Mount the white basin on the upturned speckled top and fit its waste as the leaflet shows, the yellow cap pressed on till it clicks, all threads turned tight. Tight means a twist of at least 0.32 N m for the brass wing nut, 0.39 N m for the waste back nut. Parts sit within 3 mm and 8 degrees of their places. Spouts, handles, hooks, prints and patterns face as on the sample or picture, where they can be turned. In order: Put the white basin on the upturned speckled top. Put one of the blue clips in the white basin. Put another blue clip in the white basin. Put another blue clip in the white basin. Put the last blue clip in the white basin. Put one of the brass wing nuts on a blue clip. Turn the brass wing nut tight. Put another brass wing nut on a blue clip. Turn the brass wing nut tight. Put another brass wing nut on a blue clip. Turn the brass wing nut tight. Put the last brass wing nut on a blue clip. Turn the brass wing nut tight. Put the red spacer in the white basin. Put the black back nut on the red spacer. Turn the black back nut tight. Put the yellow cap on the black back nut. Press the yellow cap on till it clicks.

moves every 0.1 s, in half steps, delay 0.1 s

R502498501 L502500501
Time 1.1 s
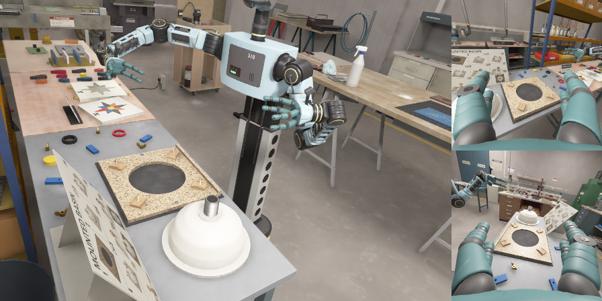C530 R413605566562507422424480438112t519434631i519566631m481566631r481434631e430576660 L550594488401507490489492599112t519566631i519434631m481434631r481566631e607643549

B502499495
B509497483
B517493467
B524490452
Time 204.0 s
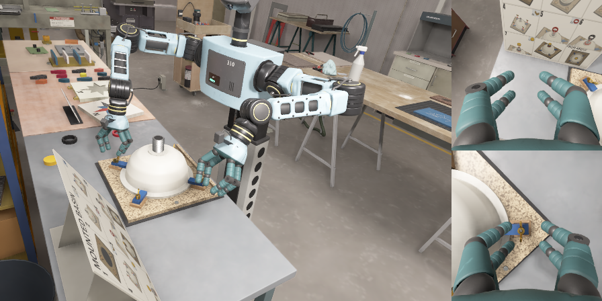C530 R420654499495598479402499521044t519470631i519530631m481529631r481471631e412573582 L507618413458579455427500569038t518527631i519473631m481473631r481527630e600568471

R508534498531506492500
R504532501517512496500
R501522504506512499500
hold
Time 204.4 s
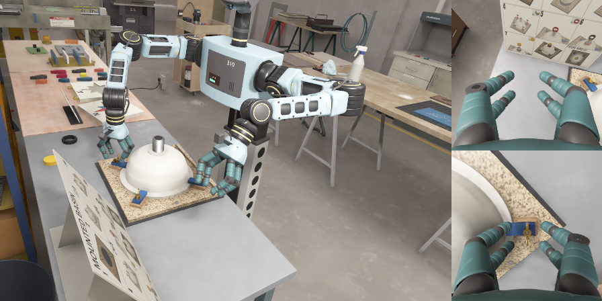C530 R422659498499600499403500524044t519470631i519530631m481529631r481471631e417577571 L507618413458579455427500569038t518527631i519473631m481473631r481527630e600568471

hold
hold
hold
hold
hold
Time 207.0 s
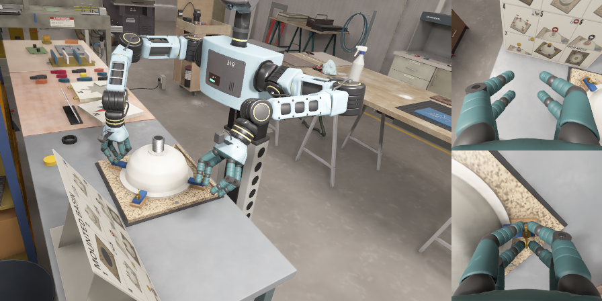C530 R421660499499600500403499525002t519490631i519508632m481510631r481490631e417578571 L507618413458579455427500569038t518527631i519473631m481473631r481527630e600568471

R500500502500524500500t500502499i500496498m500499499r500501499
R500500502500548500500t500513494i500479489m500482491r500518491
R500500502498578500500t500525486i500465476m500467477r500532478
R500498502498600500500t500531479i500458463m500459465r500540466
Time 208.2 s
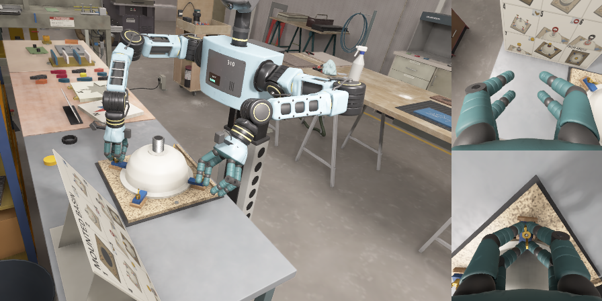C530 R422661499499600500518500598000t518492630i519505631m481507630r481494630e418576570 L507618413458579455427500569038t518527631i519473631m481473631r481527630e600568471

R499496502500594500500
R499498504500576500500i500461465r500537469
R499498504500556500500e505490497
R499498504498542500500i500462467m500459465r500535471
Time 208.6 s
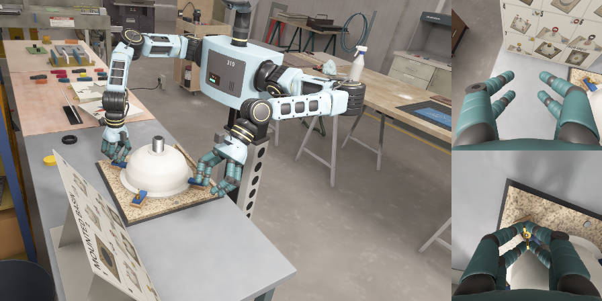C530 R422661499499600500564500577000t518491631i519504631m481509631r481496630e419575569 L507618413458579455427500569038t518527631i519473631m481473631r481527630e600568471

hold
hold
R499496504500508500500
hold
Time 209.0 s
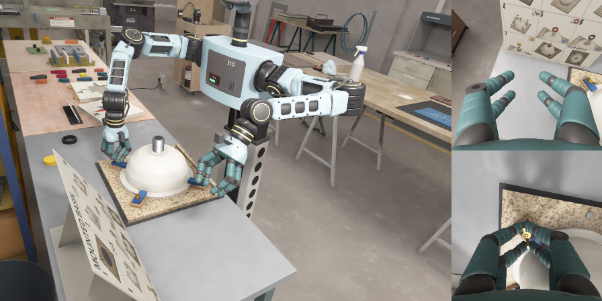C530 R422661499499600500573501569000t518490631i519503630m481509631r481496629e419574569 L507618413458579455427500569038t518527631i519473631m481473631r481527630e600568471

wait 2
Rt501517492i500479487m500475486r500520488
Rt500501500i500501500m500499500r500499500
Rt500498500i500502500m500502500r500498500
R499492504t500496500i500504500m500504500r500496500
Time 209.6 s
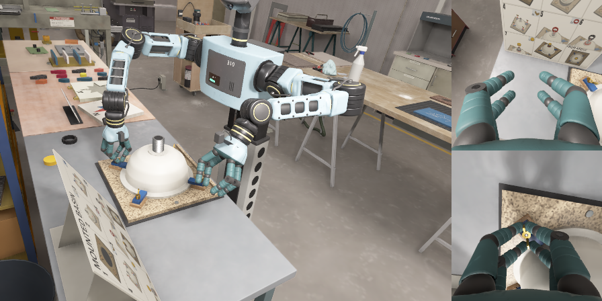C530 R422661499499600500574501568000t517488632i519504631m481511632r481495630e419574569 L507618413458579455427500569038t518527631i519473631m481473631r481527630e600568471

R499476504t501490499i500515499m500509499r500488500
R498458511500498502500t501477499i500527500m500523499r500474501
R494448534502492508500t501469499i500535500m500531499r500466501
R487448563504484516500t500478500m500524500
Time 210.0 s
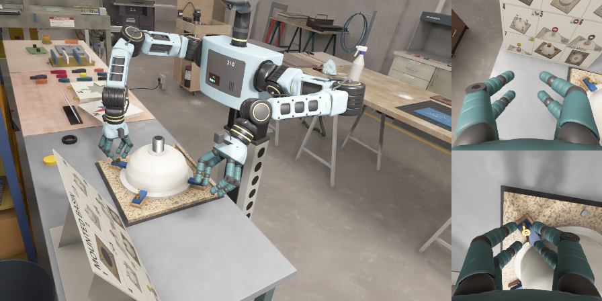C530 R421656499498600500574501567033t518473631i519521631m481525631r481479631e419572570 L507618413458579455427500569038t518527631i519473631m481473631r481527630e600568471

R481460589505478521500t500490500
R477476607508474525500m500505500
R474490613511474526500i500503500e473478575
R475500617512474526500e471498577
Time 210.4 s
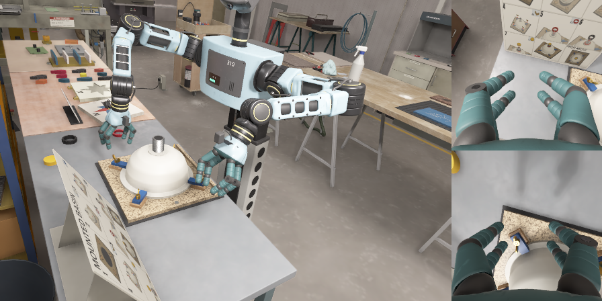C530 R418650513486599502565508576070t518457631i519542631m481543631r481458631e415563579 L507618413458579455427500569038t518527631i519473631m481473631r481527630e600568471

R473506618513474528500r500499500e471514581
R473508618515474527500e471526585
R473512618515474527500e476536586
R475514615517474527500e479548590
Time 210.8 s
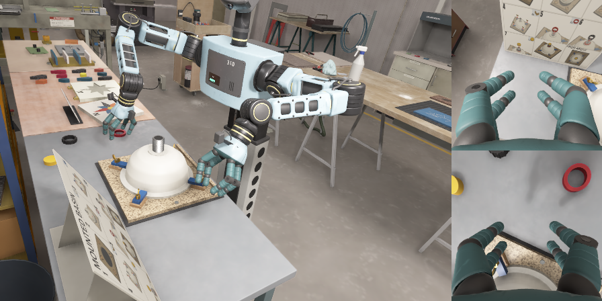C530 R413651532471596505551511585070t518457631i519543631m481543631r481457631e410564593 L507618413458579455427500569038t518527631i519473631m481473631r481527630e600568471

R475518615517474527500e485552590
R474520613519476526500e491556589
R473524609519476528500e498558583
R476528603521476528500e502550574
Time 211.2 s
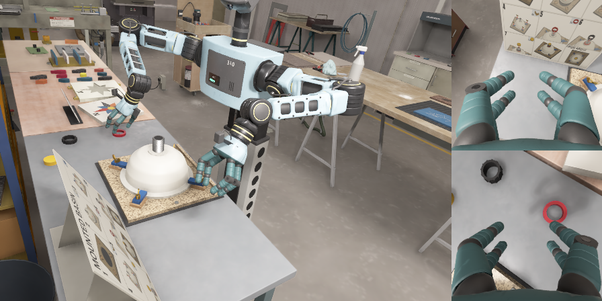C530 R409654550456590508537509592070t518457631i519543631m481543631r481457631e407572609 L507617413458579455427500569038t518527631i519473631m481473631r481527630e600568471

R479530590521478526500e504544559
R483530574518482522500e504538542
R489526554515486519500e506530525
R493522537512490516500
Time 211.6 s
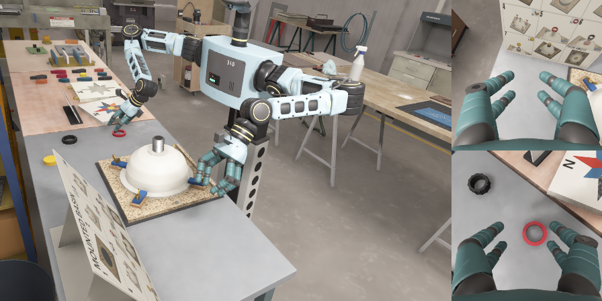C530 R405659565443581512525503597070t518457631i519543631m481543631r481457631e408579620 L507618413458579455427500569038t518527631i519473631m481473631r481527630e600568471

R497514523
hold
hold
hold
